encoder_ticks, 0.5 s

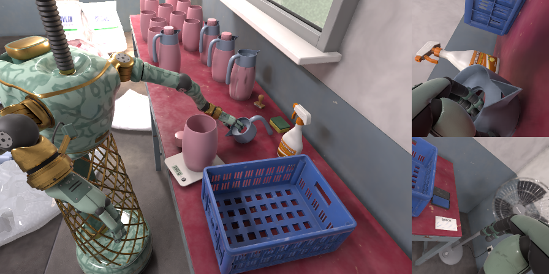R joints 143 65 65 100 95 78 -147, 424 -276 1112, 0 0 -100, 100 0 0, 81, tips 13 -10 103, 18 89 104, 3 90 105. L joints 69 39 -16 51 -28 58 11, 426 513 767, 42 41 -81, -90 11 -42, 28, tips 13 -18 104, 18 -58 105, 4 -60 105. Torso joints 687. Camera 686 -421 1545, -31 69 -66, 89 46 6
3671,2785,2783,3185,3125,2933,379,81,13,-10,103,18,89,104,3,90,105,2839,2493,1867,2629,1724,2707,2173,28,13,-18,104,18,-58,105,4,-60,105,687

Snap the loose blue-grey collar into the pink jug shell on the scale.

3670,2791,2780,3195,3120,2929,383,81,13,-10,103,18,89,104,3,90,105,2821,2492,1872,2609,1729,2702,2179,13,14,-36,100,18,-46,102,4,-53,103,703
